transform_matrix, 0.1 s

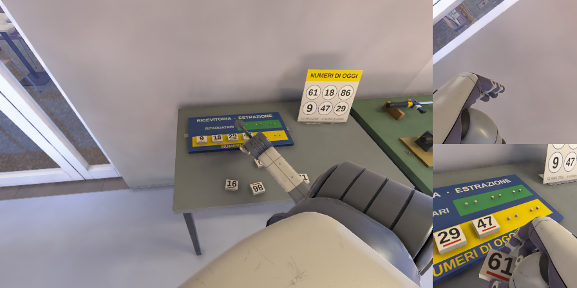R 450 -514 74, 43 5 -90, 11 -99 -1, 23, tips 15 19 124, 16 70 125, 6 43 67, -10 40 60, -21 39 54. L 528 47 593, 21 -97 11, -98 -21 -4, 96, tips 15 12 123, 21 -106 124, 4 -106 125, -13 -107 122, -28 -104 102. Base. Head -40 48. Camera 110 -51 712, 52 -43 -74, -64 -77 0
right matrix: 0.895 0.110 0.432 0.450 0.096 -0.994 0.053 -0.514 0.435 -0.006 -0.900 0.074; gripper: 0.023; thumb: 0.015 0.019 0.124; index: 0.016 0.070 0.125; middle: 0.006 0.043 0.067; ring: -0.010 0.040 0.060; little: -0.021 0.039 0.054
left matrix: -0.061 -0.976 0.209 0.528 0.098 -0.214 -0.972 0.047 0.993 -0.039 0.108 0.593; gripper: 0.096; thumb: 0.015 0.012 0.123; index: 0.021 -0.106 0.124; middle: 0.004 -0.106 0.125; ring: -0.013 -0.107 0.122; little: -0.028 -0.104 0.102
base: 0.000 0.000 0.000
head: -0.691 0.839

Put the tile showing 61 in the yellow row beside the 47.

right matrix: 0.862 0.281 0.422 0.455 0.252 -0.960 0.123 -0.544 0.440 0.001 -0.898 0.074; gripper: 0.008; thumb: 0.016 0.035 0.121; index: 0.017 0.057 0.122; middle: 0.006 0.043 0.065; ring: -0.010 0.041 0.058; little: -0.021 0.040 0.053
left matrix: -0.061 -0.976 0.209 0.528 0.098 -0.215 -0.972 0.048 0.993 -0.039 0.109 0.594
